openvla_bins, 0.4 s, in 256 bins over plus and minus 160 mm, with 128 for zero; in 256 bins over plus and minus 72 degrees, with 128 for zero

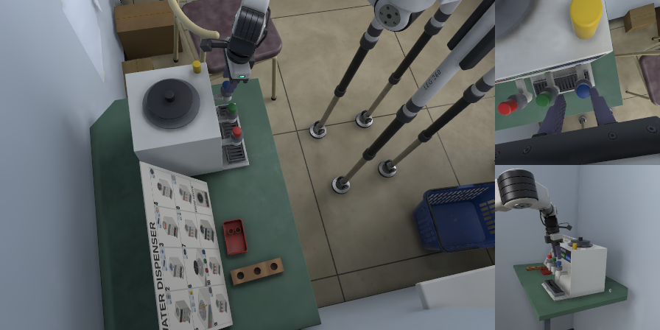R -52 -234 1042, -25 37 89, -20 -92 33, 40. Base. Camera 1121, 5 -35 -94

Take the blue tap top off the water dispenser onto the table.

127 122 130 128 128 128 92 128 128 128
